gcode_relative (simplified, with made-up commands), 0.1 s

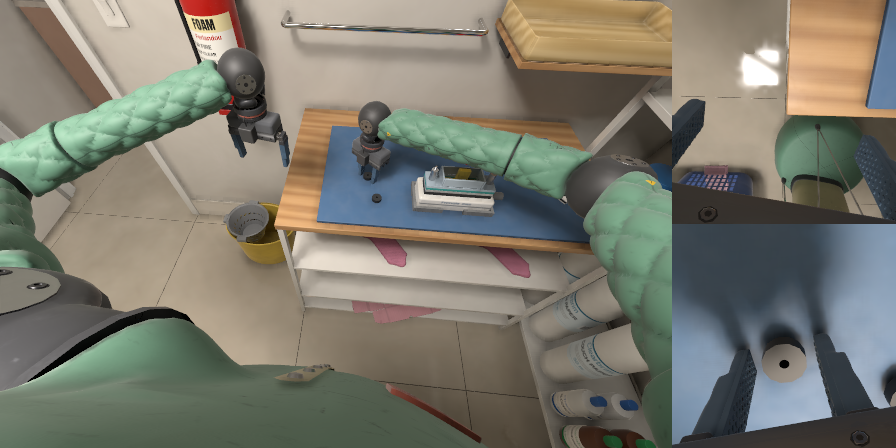R 788 116 26, 0 -1 -100, -48 -88 1, 43. L 608 361 197, 0 0 -100, 0 -100 0, 110. Base. Camera 133 26 694, 54 16 -82, 29 -96 0

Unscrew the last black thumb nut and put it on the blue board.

T1 G91 G1 X0.3 Y-0.1 Z0.3 A0.0 B0.0 C0.0 S44.7
